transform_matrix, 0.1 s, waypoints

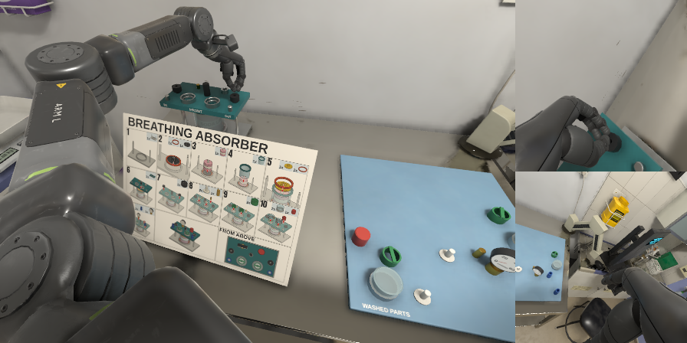R 364 -385 484, 0 0 -100, 100 0 0, 96, tips 15 -12 123, 21 106 124, 4 106 125, -13 107 122, -28 104 102. L 544 584 195, 0 0 -100, -100 -6 0, 0, tips 17 -44 121, 23 -57 124, 6 -57 122, -10 -42 58, -21 -41 53. Base. Head 41 45. Camera 52 55 550, 53 46 -71, 66 -75 0
right matrix: 0.000 1.000 0.002 0.364 1.000 0.000 0.000 -0.385 0.000 0.002 -1.000 0.484; gripper: 0.096; thumb: 0.015 -0.012 0.123; index: 0.021 0.106 0.124; middle: 0.004 0.106 0.125; ring: -0.013 0.107 0.122; little: -0.028 0.104 0.102
left matrix: 0.056 -0.998 0.004 0.544 -0.998 -0.056 0.002 0.584 -0.001 -0.004 -1.000 0.195; gripper: 0.000; thumb: 0.017 -0.044 0.121; index: 0.023 -0.057 0.124; middle: 0.006 -0.057 0.122; ring: -0.010 -0.042 0.058; little: -0.021 -0.041 0.053
base: 0.000 0.000 0.000
head: 0.720 0.787

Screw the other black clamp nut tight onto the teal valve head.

right matrix: -0.001 1.000 -0.001 0.364 1.000 0.001 0.001 -0.386 0.001 -0.001 -1.000 0.484
left matrix: 0.059 -0.998 0.000 0.545 -0.998 -0.059 0.002 0.583 -0.002 0.000 -1.000 0.194; gripper: 0.012; thumb: 0.015 -0.033 0.124; index: 0.024 -0.061 0.125; middle: 0.006 -0.060 0.125; ring: -0.010 -0.041 0.066; little: -0.021 -0.040 0.060
base: 0.000 0.000 -0.001
